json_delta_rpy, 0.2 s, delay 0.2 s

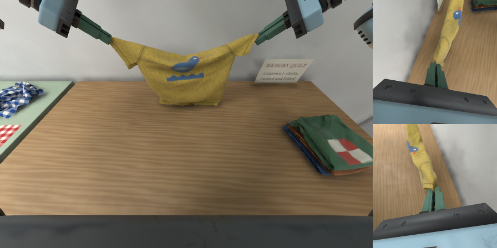R 646 -219 1093, 31 63 -71, 94 -11 31, 4. L 641 239 1096, 31 -63 -71, -94 -11 -31, 3. Base. Head 0 52. Camera 213 0 1227, 62 0 -79, 0 -100 0

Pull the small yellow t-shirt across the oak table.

{"right": {"position": {"x": -27.0, "y": 0.1, "z": -19.6}, "rotation": {"roll": -0.9, "pitch": 2.4, "yaw": 0.7}, "grip": 0.00}, "left": {"position": {"x": -26.7, "y": -0.3, "z": -18.9}, "rotation": {"roll": 0.9, "pitch": 2.5, "yaw": -0.2}, "grip": 0.05}}
